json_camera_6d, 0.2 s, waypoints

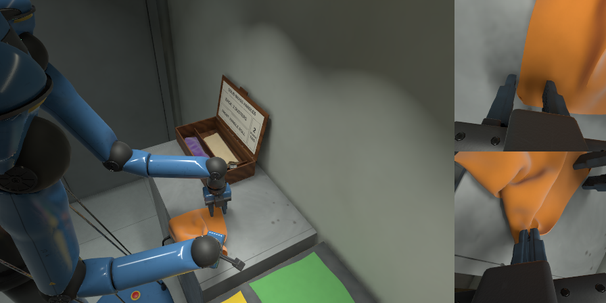R -32 312 914, 11 29 95, 26 -93 25, 2. L -36 225 1070, 0 76 65, -97 16 -18, 38. Base. Camera 880, 0 -76 -65
{"right": {"position": [-0.032, 0.312, 0.914], "rotation": [-0.959, -0.221, 0.178, 0.262, -0.932, 0.252], "gripper": 0.002}, "left": {"position": [-0.036, 0.225, 1.070], "rotation": [0.245, 0.627, -0.740, -0.970, 0.162, -0.183], "gripper": 0.038}, "base": [0.000, 0.000, 0.000]}

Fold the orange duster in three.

{"right": {"position": [-0.031, 0.312, 0.914], "rotation": [-0.959, -0.222, 0.178, 0.262, -0.931, 0.252], "gripper": 0.000}, "left": {"position": [-0.036, 0.226, 1.072], "rotation": [0.244, 0.627, -0.740, -0.970, 0.162, -0.183], "gripper": 0.038}, "base": [0.000, 0.000, 0.000]}
